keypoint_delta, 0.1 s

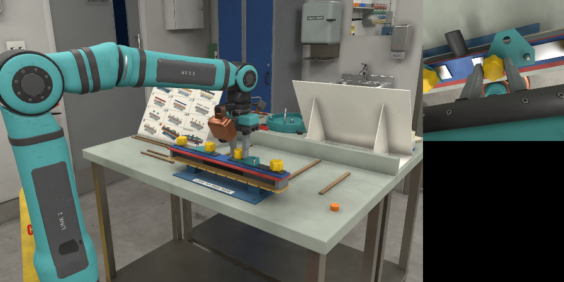R 74 365 1055, 0 100 0, 75 0 -67, 35. Base. Camera 477, -1 30 96, 100 3 0

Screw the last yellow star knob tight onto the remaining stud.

R500498500488500511511501491 B500500500
